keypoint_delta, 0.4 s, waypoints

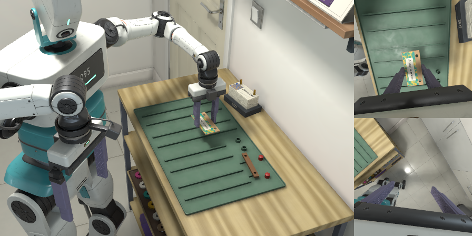R -197 744 693, 0 100 0, -41 0 -91, 128. L 110 1055 1343, 0 100 -1, 91 1 40, 57. Base. Camera 1149, 0 61 79, 100 0 0

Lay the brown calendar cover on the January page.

R500500500 L586480614496500504510501499 B500500500
